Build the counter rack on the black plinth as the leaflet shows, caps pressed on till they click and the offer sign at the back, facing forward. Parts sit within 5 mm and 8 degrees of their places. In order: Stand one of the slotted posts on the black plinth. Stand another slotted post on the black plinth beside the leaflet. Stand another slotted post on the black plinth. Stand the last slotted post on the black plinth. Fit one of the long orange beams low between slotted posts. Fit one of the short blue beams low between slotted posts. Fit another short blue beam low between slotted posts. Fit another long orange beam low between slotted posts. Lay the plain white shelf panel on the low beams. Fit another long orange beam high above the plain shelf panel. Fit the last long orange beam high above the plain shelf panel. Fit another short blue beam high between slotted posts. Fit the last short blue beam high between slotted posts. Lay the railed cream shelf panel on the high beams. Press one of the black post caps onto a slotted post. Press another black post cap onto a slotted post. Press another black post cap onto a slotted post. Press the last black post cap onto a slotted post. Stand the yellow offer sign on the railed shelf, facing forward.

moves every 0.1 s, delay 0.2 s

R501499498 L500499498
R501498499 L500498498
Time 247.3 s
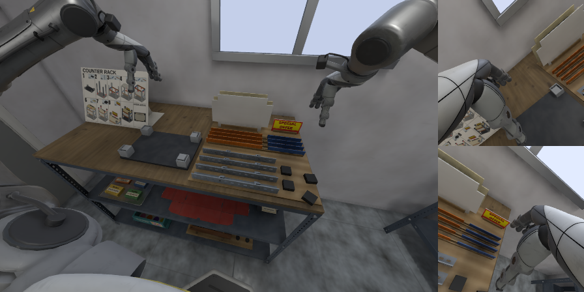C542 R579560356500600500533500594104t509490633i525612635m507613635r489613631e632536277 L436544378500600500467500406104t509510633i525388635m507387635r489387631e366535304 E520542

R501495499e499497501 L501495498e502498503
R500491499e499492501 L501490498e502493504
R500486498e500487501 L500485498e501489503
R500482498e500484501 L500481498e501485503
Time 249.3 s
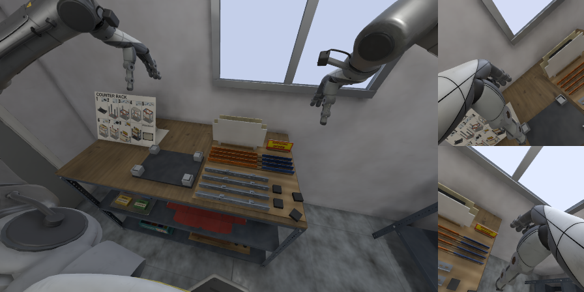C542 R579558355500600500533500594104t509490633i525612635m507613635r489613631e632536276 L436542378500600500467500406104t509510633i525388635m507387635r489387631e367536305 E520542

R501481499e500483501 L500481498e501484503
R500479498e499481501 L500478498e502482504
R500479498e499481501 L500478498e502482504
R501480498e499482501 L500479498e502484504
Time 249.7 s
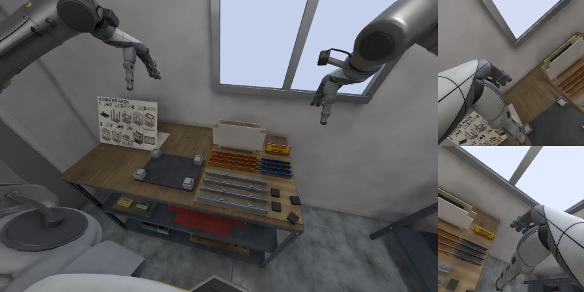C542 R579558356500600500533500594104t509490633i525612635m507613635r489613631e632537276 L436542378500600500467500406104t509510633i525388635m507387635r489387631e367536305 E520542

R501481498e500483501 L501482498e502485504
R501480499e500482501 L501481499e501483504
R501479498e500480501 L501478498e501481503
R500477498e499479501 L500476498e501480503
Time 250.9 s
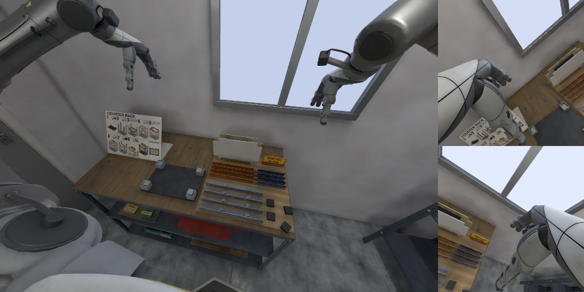C542 R579558356500600500533500594104t509490633i525612635m507613635r489613631e632536276 L436542378500600500467500406104t509510633i525388635m507387635r489387631e367536305 E520542

R500495498 L500494497
R501498498
hold
hold
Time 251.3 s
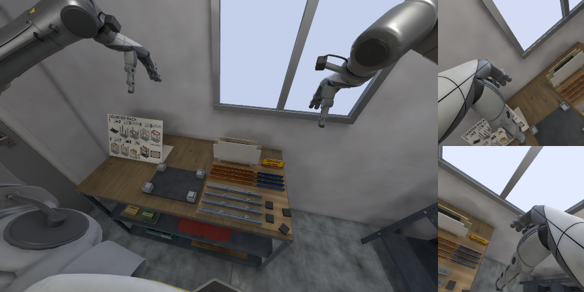C542 R578560356500600500533500594104t509490633i525612635m507613635r489613631e632536276 L436544378500600500467500406104t509510633i525388635m507387635r489387631e366535304 E520542

L501499498
hold
B500504502
B501513506
B502525512
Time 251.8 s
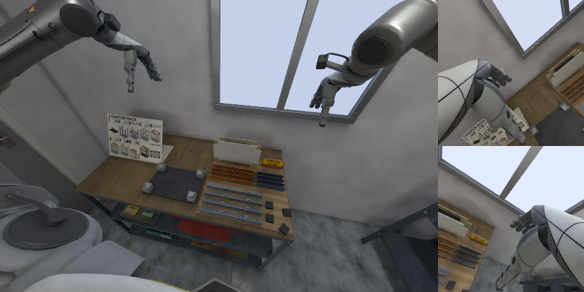C542 R578559355500600500533500594104t509490633i525612635m507613635r489613631e632536276 L436544378500600500467500406104t509510633i525388635m507387635r489387631e366535304 E520542

B502536517
B503546522
B503554526
B503558528
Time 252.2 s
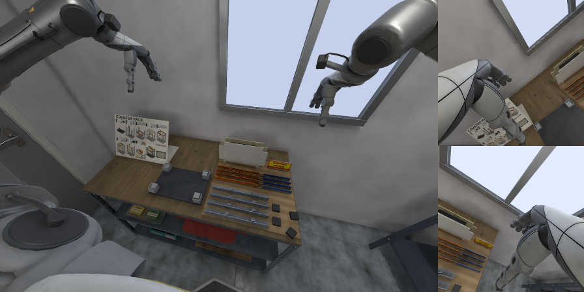C542 R578560356499600500533500594104t509490633i525612635m507613635r489613631e630536277 L435543378499600500467500406104t509510633i525388635m507387635r489387631e364535305 E520542

B503561529
B503560528
B503557527
B503550525
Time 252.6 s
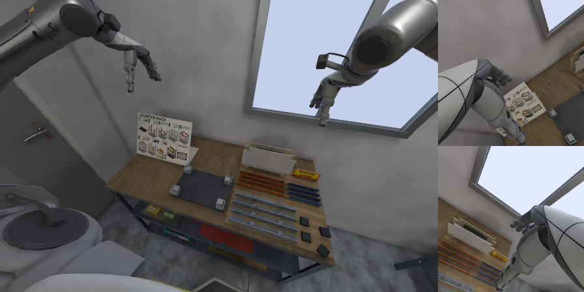C543 R578559355500600500533500594104t509490633i525612635m507613635r489613631e633536276 L436544378500600500467500406104t509510633i525388635m507387635r489387631e367535303 E520542

B503543521
B502533516
B501521510
B501509505
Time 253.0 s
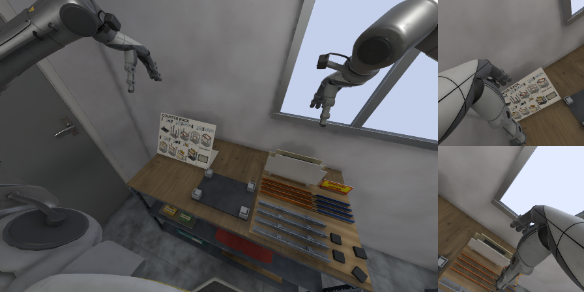C543 R579559355500600500533500594104t509490633i525612635m507613635r489613631e634536275 L436544378500600500467500406104t509510633i525388635m507387635r489387631e368535304 E520542

B502508504
B505517508
B508529514
B511540520
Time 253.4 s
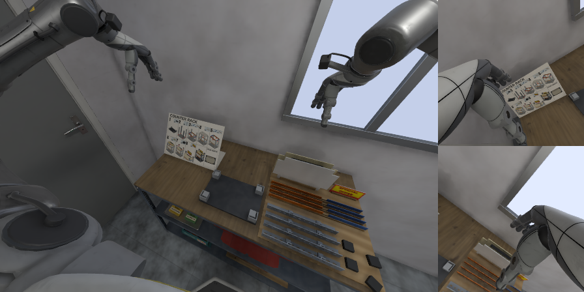C542 R580559355500600500533500594104t509490633i525612635m507613635r489613631e633536275 L437544378500600500467500406104t509510633i525388635m507387635r489387631e367535305 E520542

B513550525
B514557528
B515559529
B515560530
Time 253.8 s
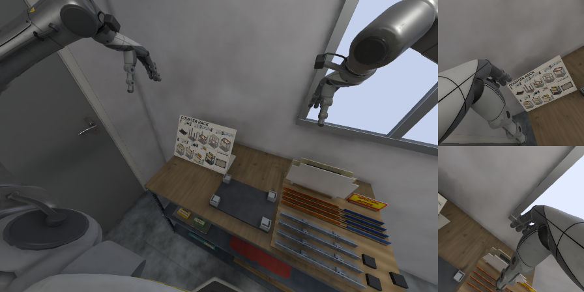C542 R577560356500600500533500594104t509490633i525612635m507613635r489613631e630536278 L435544379500600500467500406104t509510633i525388635m507387635r489387631e364535304 E520542

B514557529
B513553527
B512545523
B510536518
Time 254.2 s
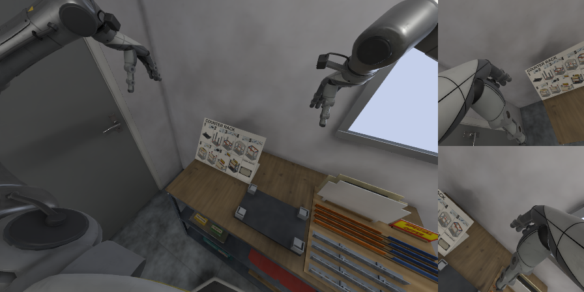C543 R579559355500600500533500594104t509490633i525612635m507613635r489613631e630536278 L436544378500600500467500406104t509510633i525388635m507387635r489387631e363535304 E520542

B506525513
B503512506
hold
hold
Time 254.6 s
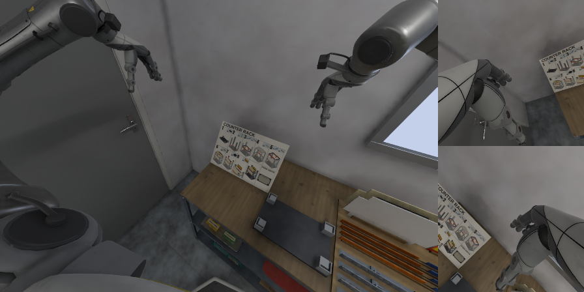C543 R579559355501600499533500594104t509490633i525612635m507613635r489613631e635536274 L437544378501600499467500406104t509510633i525388635m507387635r489387631e368535303 E520542

hold
hold
hold
hold
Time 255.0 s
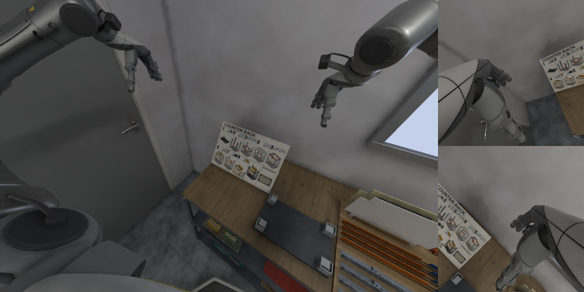C542 R579559355500600500533500594104t509490633i525612635m507613635r489613631e632536276 L437543378500600500467500406104t509510633i525388635m507387635r489387631e366535305 E520542

hold
hold
hold
hold
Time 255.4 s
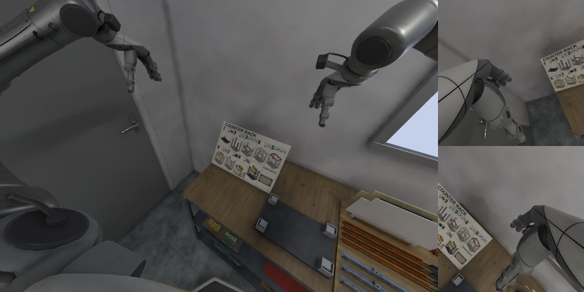C543 R578559355500600500533500594104t509490633i525612635m507613635r489613631e633536276 L436544378500600500467500406104t509510633i525388635m507387635r489387631e367535303 E520542

E495501
E477504
E447510
E412516
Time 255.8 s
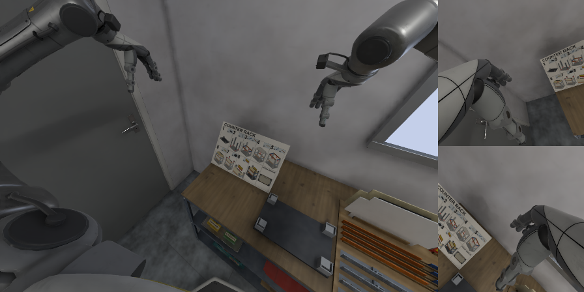C542 R578559356500600500533500594104t509490633i525612635m507613635r489613631e632536277 L435544378500600500467500406104t509510633i525388635m507387635r489387631e366535304 E520542

E381522
E360526
E351528
E357526
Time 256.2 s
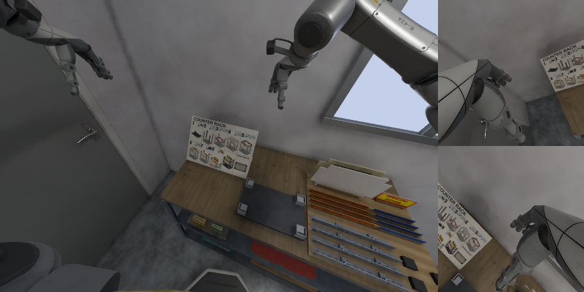C546 R539558373500600500505500600104t509490633i525612635m507613635r489613631e613535313 L396543354500600500495500400104t509510633i525388635m507387635r489387631e350534263 E503545

E376523
E408517
E445510
hold
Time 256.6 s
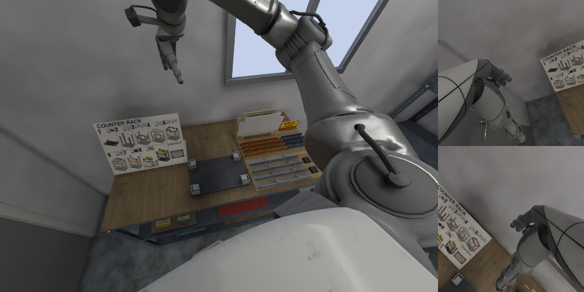C552 R451556372500600500448500585104t509490633i525612635m507613635r489613631e546533363 L343540275500600500552500415104t509510633i525388635m507387635r489387631e356531175 E469551

hold
hold
hold
hold
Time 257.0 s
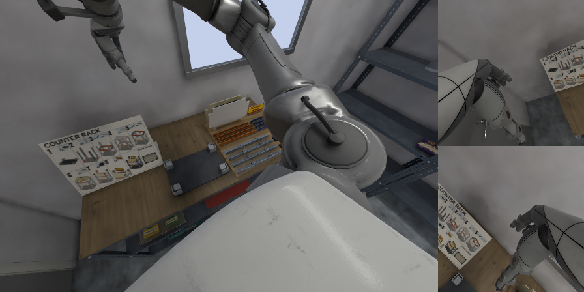C554 R425555361500600500433500574104t509490633i525612635m507613635r489613631e521532370 L337540246500600500567500426104t509510633i525388635m507387635r489387631e369531149 E458553

hold
R512505501499504500500t500502501i500498501m500498500r500498500
R524511503498509500500t501505501i500495501m500494500r500495500
R535518504497513501500t501508500i500492500m500491500r500492500
R540521505497516501500t502509500i500492499m500490500r500490500
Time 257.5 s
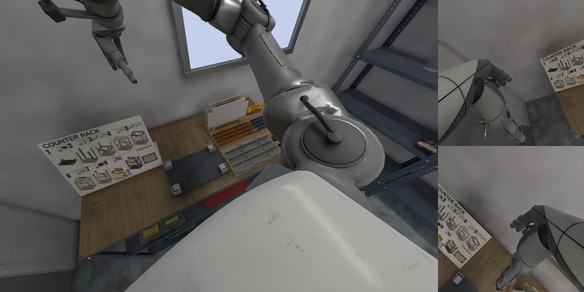C554 R426556360500600499434501575104t509491633i525612635m507612635r489613631e521532370 L337540245500600500567500426104t509510633i525388635m507387635r489387631e370531149 E458553

R541524504496518500500t502510500m500490500r500489500
R540525504495519499500t502510500i500495499m500490500r500489500
R537524503495520499500t502510500i500493500m500490500r500490500e526502501
R536524502495520499500t502510500i500490500m500489500r500490500e525496499
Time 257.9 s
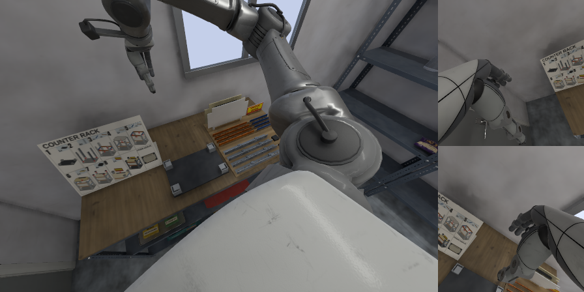C554 R440565362498600495452503588082t511502634i525600635m506600635r489600631e532536372 L337540245500600500567500426104t509510633i525388635m507387635r489387631e369531149 E458553

R535523502495520499500t502511500i500489500m500489500r500490500e525492498
R535522502495519499500t502511500i500489500m500489500r500489500e521495497
R534520502495519499500t502509500i500490500m500489500r500489500e521500498
R533521501495519498500t501509500i500490500m500490500r500489500e519504499
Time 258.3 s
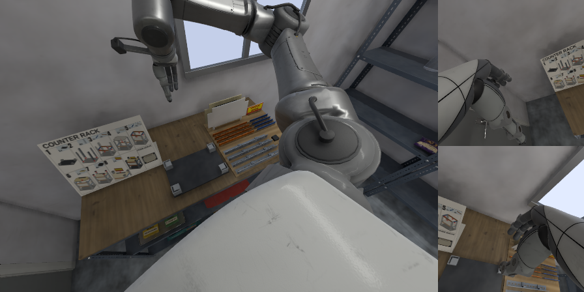C554 R456576363496599488481511598053t513517634i525587635m506584635r489585631e544535372 L337540245500600500567500426104t509510633i525388635m507387635r489387631e370531149 E458553

R532521501495519498500t501509500i500489500m500490500r500489500e516498497
R531521501495519498500t501509500i500489500m500495500r500495500e518498497
R530519501494519498500t501504500i500495500m500495500r500495500e516501497
R530519501494519498500t500502500i500496500
